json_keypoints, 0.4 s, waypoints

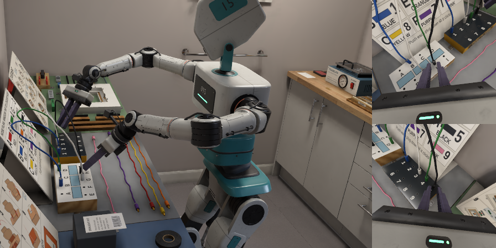R 651 -287 88, 52 38 -76, 63 -78 5, 20. L 589 71 86, 56 -33 -76, -55 -83 -5, 20. Base. Camera 768 1420 840, -34 -86 -39, -94 33 10
{"right": {"points": [588.0, -332.3, 179.2, 638.5, -271.4, 86.8, 663.4, -302.1, 88.6]}, "left": {"points": [521.3, 110.7, 177.1, 577.6, 55.0, 84.7, 599.5, 87.9, 86.7]}, "base": [0.0, 0.0, 0.000]}

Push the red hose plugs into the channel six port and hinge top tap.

{"right": {"points": [561.4, -331.6, 255.6, 583.1, -303.5, 139.3, 613.9, -327.5, 146.0]}, "left": {"points": [500.6, 117.6, 238.1, 525.9, 92.0, 122.0, 555.0, 117.7, 129.4]}, "base": [-0.1, 0.0, 0.000]}
